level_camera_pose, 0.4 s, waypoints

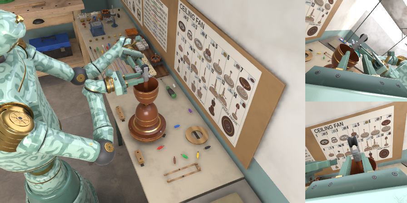R -62 732 908, 94 -1 34, 34 1 -94, 30. L -73 739 1002, 38 -1 -93, -82 -48 -33, 38. Base. Camera 1103, 0 70 72, 100 1 0
R485683477594499534534501406030 L482685500538499407418452467038 B500500500

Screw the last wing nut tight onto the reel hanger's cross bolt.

R482680476594499534534501406052 L482685501538499408419452467038 B500500501
